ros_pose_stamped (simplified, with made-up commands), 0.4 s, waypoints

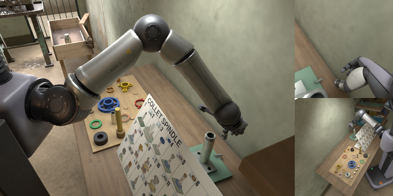R 254 -629 159, 4 4 -100, 69 -73 0, 14, tips 13 21 104, 13 58 105, 5 37 62, -9 34 56. Base. Camera -296 -454 730, 76 17 -62, 20 -98 -1
pose: {position: {x: 0.2536, y: -0.6292, z: 0.1591}, orientation: {x: -0.928, y: -0.370, z: -0.028, w: 0.011}}
gripper: {position: 0.0138}
thumb: {thumb_x: 0.0127, thumb_y: 0.0208, thumb_z: 0.1042}
index: {index_x: 0.0129, index_y: 0.0576, index_z: 0.1051}
middle: {middle_x: 0.0053, middle_y: 0.0368, middle_z: 0.0624}
ring: {ring_x: -0.0086, ring_y: 0.0341, ring_z: 0.0557}
base: {forward: 0.0000, left: 0.0000, turn_left: 0.000}

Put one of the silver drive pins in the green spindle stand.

pose: {position: {x: 0.2547, y: -0.6279, z: 0.1276}, orientation: {x: -0.792, y: -0.610, z: 0.004, w: -0.003}}
gripper: {position: 0.0133}
thumb: {thumb_x: 0.0127, thumb_y: 0.0215, thumb_z: 0.1043}
index: {index_x: 0.0129, index_y: 0.0574, index_z: 0.1054}
middle: {middle_x: 0.0053, middle_y: 0.0368, middle_z: 0.0620}
ring: {ring_x: -0.0086, ring_y: 0.0341, ring_z: 0.0558}
base: {forward: 0.0000, left: -0.0001, turn_left: 0.000}
